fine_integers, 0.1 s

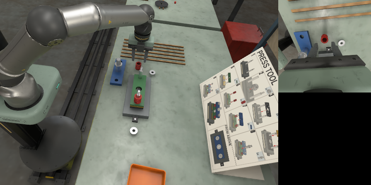R 554 207 72, 0 -1 -100, 100 0 0, 46. Base. Camera 558 -449 649, 2 61 -79, 99 9 9
55439,20694,7209,22185,22184,-95,4600,0,0,0

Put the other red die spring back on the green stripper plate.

55423,21358,6409,22206,22194,-9,4600,2,19,0
